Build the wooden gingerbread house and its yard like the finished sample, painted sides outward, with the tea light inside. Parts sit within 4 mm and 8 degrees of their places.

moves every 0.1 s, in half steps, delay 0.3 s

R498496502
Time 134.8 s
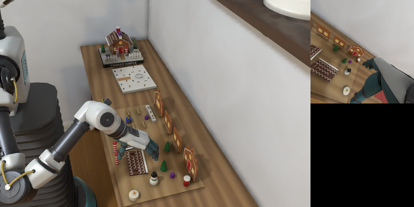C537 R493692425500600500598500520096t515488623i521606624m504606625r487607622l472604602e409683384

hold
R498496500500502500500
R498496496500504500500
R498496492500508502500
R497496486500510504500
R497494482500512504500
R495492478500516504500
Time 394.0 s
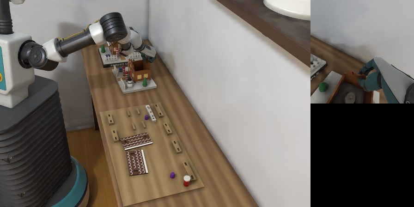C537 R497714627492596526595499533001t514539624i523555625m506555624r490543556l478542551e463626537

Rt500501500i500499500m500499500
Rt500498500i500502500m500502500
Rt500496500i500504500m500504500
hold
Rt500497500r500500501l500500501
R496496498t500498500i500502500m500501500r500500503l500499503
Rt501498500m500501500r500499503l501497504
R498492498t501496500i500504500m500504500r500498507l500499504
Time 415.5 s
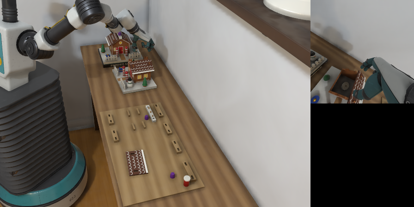C537 R492693615491599509596506527068t515505624i524588625m507588625r490540566l478539560e441610535

B478464447
B476461442
B475459439
B474457437
B474457437
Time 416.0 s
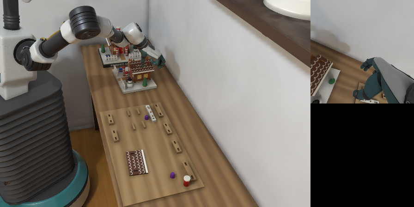C537 R505693572493599511599506511068t515505624i524588625m507588625r490540566l478539560e441609506

B474458438
B475459440
B476461443
B478463446
B480467451
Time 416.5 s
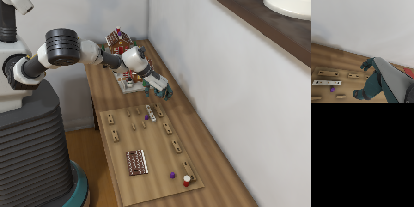C537 R510693508495599512599506488068t515505624i524588625m507588625r490540566l478539560e433609458

B483471457
B486476464
B489481471
B492486480
B495491488
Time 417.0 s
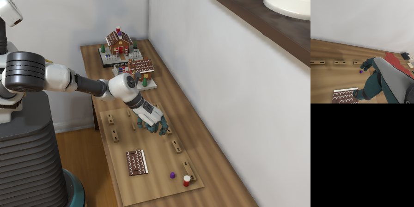C537 R504693457498599513595506471068t515505624i524588625m507588625r490540566l478539560e419609421

hold
hold
hold
hold
hold
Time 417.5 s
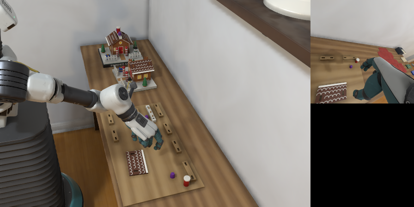C537 R500693443498599513594506466068t515505624i524588625m507588625r490540566l478539560e412609409

R494506504500496500500
R491516512498490500500
R487534521496482498500
R482550527494474498500
R476568533492468498500
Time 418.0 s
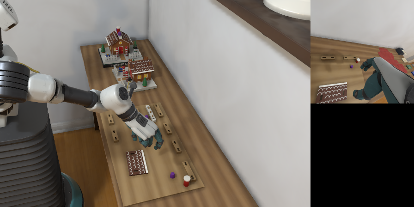C537 R500694443498599513594506467068t515505624i524588625m507588625r490540566l478539560e412609408

R474576537492462498500
R472580540492460496500
R472580540492460496500
R474576537494464496500
R480566531496470496500
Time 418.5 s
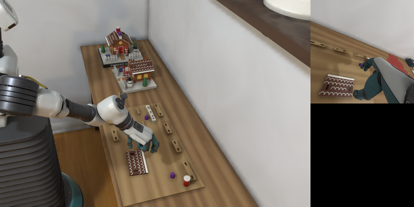C537 R495710450497600506600503492068t515505624i524588625m507588625r490540566l478539560e417617404

R485554523496478496500
R487538515498486498500
R491522510500492498500
R496510504
hold
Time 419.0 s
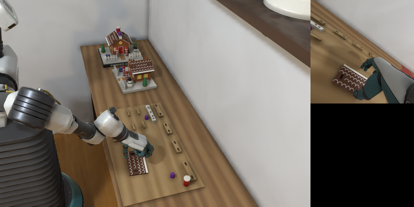C537 R491727458499600500598500518068t515505624i524588625m507588625r490540566l478539560e424627405

hold
hold
R498500500
R498506500
R498514502
R498518502
